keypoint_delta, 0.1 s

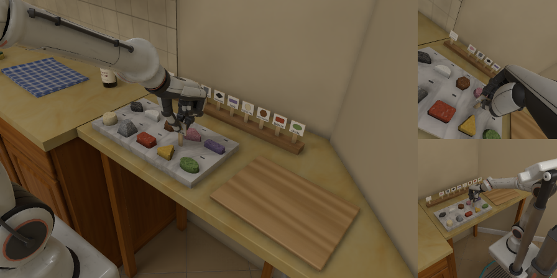R -63 502 765, 6 100 8, 63 -10 77, 0, tips 21 55 176, 34 76 178, 9 77 178, -15 60 80, -31 60 72. Base. Camera 604, 2 58 81, 100 -4 0

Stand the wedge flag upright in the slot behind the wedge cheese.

R500506500t501509497i499495498m499495498r500500500l501500500 B500500500
